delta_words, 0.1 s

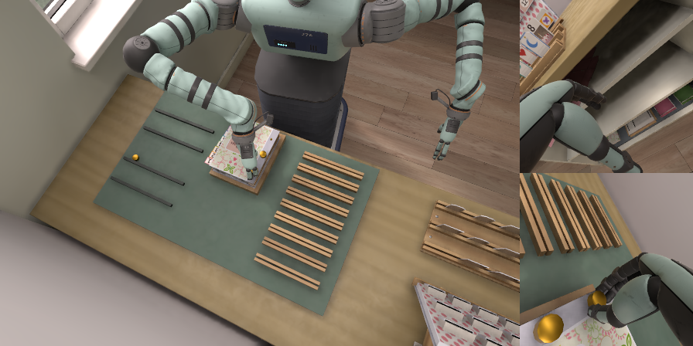R -119 977 409, 1 100 0, 3 0 -100, 14, tips 13 25 105, 18 53 107, 3 51 105. L 480 1112 531, 0 100 1, 26 -1 96, 81, tips 13 10 103, 18 -89 104, 3 -90 105. Base. Camera 1832, -10 92 37, 99 10 0

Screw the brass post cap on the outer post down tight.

R right 0 cw 24 close 14t500513496i500489497m500498499 L right 0 tipaway 0 B500500500
